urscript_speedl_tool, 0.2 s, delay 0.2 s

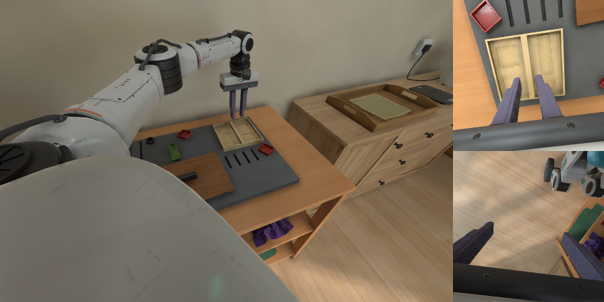R 366 231 -228, 0 100 0, -66 0 76, 128. L 44 405 635, 0 100 1, -94 0 -33, 28. Base. Head 49 44. Camera 532, 0 69 72, 100 0 0

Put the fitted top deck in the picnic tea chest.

speedl(in_tool([0.000, 0.000, 0.000, 0.00, 0.00, 0.00]), a=5) # right
rq_move(0) # right
speedl(in_tool([0.002, 0.000, 0.145, 0.00, 0.00, 0.00]), a=5) # left
rq_move(199) # left
set_base([0.000, 0.000, 0.00])
set_head([0.00, 0.00])
